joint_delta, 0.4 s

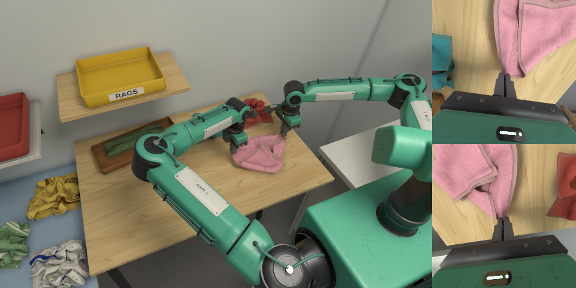R joints 97 32 -100 97 95 -83 -26, 600 -126 67, 0 0 -100, 100 0 0, 2. L joints 104 29 -109 98 101 -77 -19, 593 110 67, -1 0 -100, -99 -10 1, 2. Torso joints 620. Base. Camera -59 458 921, 62 -26 -74, -38 -92 1

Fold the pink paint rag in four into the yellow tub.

R549497524486548452489498 L547501525479546449459498 B500500500
